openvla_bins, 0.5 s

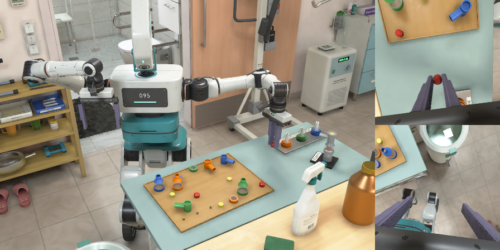R -358 3 1629, 2 87 50, -100 0 4, 128. L 377 81 1705, 2 87 49, -51 -42 75, 23. Base. Camera 1030, -2 -87 -50

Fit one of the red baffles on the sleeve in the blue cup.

128 128 128 128 128 128 255 201 88 179 128 128 128 36 128 128 128
